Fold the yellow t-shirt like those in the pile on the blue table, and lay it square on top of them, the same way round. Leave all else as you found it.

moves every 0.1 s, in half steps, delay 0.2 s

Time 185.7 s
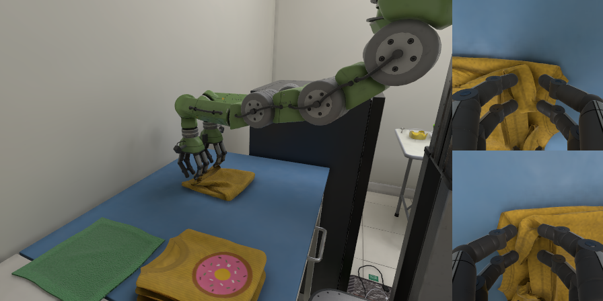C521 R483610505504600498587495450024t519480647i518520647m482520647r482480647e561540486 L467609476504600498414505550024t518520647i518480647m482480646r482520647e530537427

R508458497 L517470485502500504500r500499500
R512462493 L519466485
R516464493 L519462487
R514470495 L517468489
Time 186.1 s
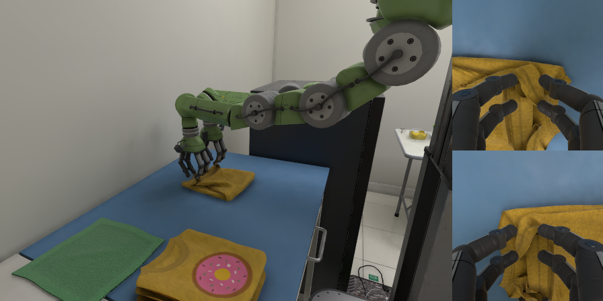C521 R484607505504600498587495450024t519480647i518520647m482520647r482480646e561539486 L468608475505600497414506550024t518520647i518480647m482480646r482520647e531538427

Le481504509
Le477500511
Le475498512
hold
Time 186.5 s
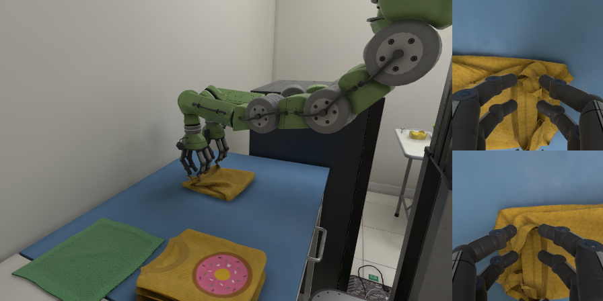C521 R485605504503600498587496450024t519480647i518520647m482520647r482480646e563540485 L470606474504600497414505550024t518520647i518480647m482480646r482520647e533540425

Le477500513
R506482498 L508482493
R504480500 L506478494
L504476494
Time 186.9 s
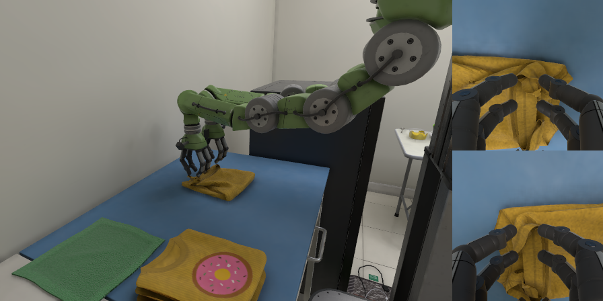C521 R485605504503600498587496450024t519480647i518520647m482520647r482480646e563540486 L470606474504600497414505550024t518520647i518480647m482480646r482520647e533539425

R502478500 L502476494
L504478494
Le475496512
Le477498511
